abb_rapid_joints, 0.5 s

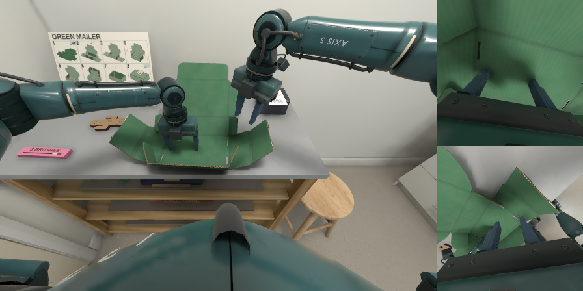R joints 104 24 -96 86 -75 83 -81, 494 -54 153, 2 13 -99, -60 -79 -12, 41. L joints 91 34 -102 93 90 -78 59, 486 149 15, 0 0 -100, 1 -100 0, 84. Torso joints 307. Base. Head 3 47. Camera 106 4 435, 68 4 -73, 5 -100 0
T_ROB_R: MoveAbsJ [103.9,23.8,-96.0,86.3,-74.6,83.4,-81.2], vmax, fine, tool0;
T_ROB_R: g_MoveTo 40.7;
T_ROB_L: MoveAbsJ [90.7,34.5,-102.0,92.9,90.0,-78.4,58.8], vmax, fine, tool0;
T_ROB_L: g_MoveTo 83.8;
Set_torso [307.4];
Set_base [0.0,0.0,0.0];
Set_head [3.0,47.1];

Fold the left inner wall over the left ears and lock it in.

T_ROB_R: MoveAbsJ [104.5,13.2,-102.6,72.3,-69.8,87.1,-39.1], vmax, fine, tool0;
T_ROB_R: g_MoveTo 103.2;
T_ROB_L: MoveAbsJ [89.5,34.0,-102.8,92.0,89.3,-77.4,58.8], vmax, fine, tool0;
T_ROB_L: g_MoveTo 84.3;
Set_base [0.0,-0.1,0.0];
